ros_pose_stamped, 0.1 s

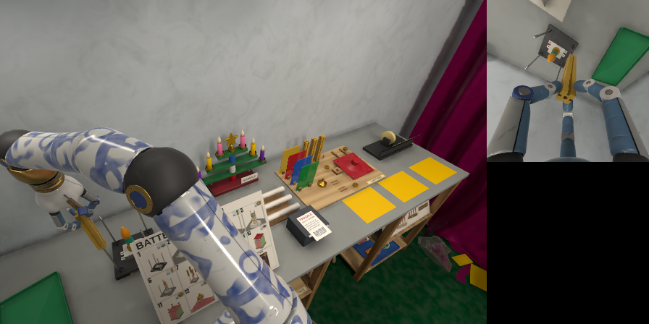R 557 323 342, 17 0 -99, -2 100 0, 23, tips 0 -19 146, 17 10 146, -17 10 146. Base. Camera 16 113 858, 68 -34 -65, -45 -89 0
pose: {position: {x: 0.5571, y: 0.3232, z: 0.3418}, orientation: {x: -0.011, y: 0.996, z: 0.001, w: 0.086}}
gripper: {position: 0.0226}
thumb: {thumb_x: 0.0000, thumb_y: -0.0192, thumb_z: 0.1456}
index: {index_x: 0.0167, index_y: 0.0098, index_z: 0.1462}
middle: {middle_x: -0.0167, middle_y: 0.0096, middle_z: 0.1460}
base: {forward: 0.0000, left: 0.0000, turn_left: 0.000}

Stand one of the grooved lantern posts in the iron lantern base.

pose: {position: {x: 0.5556, y: 0.3221, z: 0.3377}, orientation: {x: -0.009, y: 0.996, z: 0.003, w: 0.090}}
gripper: {position: 0.0077}
thumb: {thumb_x: 0.0000, thumb_y: -0.0131, thumb_z: 0.1434}
index: {index_x: 0.0068, index_y: 0.0038, index_z: 0.1415}
middle: {middle_x: -0.0071, middle_y: 0.0048, middle_z: 0.1420}
base: {forward: 0.0000, left: 0.0003, turn_left: 0.000}
